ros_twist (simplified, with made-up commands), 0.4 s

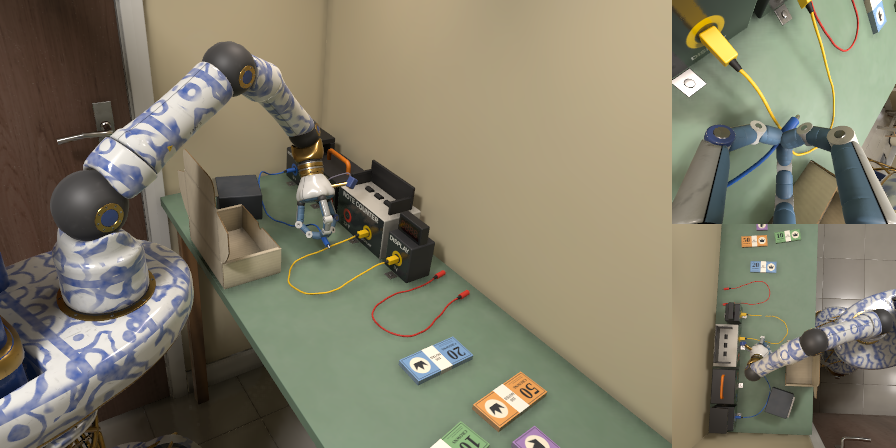R 544 -103 54, -27 -50 -82, -96 7 28, 1, tips 0 -11 133, 4 2 130, -8 5 134. Base. Camera -314 -730 745, 70 49 -52, 60 -80 6

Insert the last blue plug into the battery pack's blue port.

twist: {linear: {x: 0.093, y: 0.087, z: 0.059}, angular: {x: -0.05, y: 0.00, z: 0.56}}
gripper: {position: 0.000}
thumb: {thumb_x: 0.000, thumb_y: 0.003, thumb_z: -0.004}
index: {index_x: -0.003, index_y: 0.000, index_z: -0.002}
middle: {middle_x: 0.003, middle_y: -0.002, middle_z: -0.002}
cmd_vel: {linear: {x: 0.000, y: 0.000}, angular: {z: 0.000}}
